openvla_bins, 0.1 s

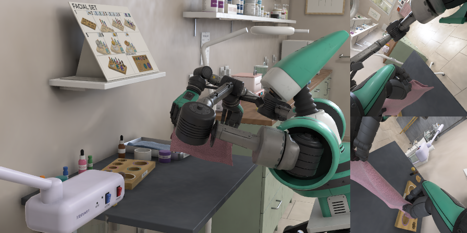R 28 40 1830, -24 91 35, -42 23 -88, 1, tips 16 36 125, 22 51 126, 3 52 126, -13 47 122, -28 49 109. L 196 58 1740, -24 91 35, -43 22 -88, 0, tips 15 -51 120, 21 -68 125, 4 -65 124, -13 -65 122, -28 -67 109. Base. Camera 1343, 2 -98 -18

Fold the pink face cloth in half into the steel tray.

128 128 128 128 128 128 0 128 128 128 128 128 128 128 128 128 128 128 128 128 128 128 128 128 129 128 128 129 1 128 128 128 128 128 128 128 128 128 128 128 128 128 128 128 128 128 128
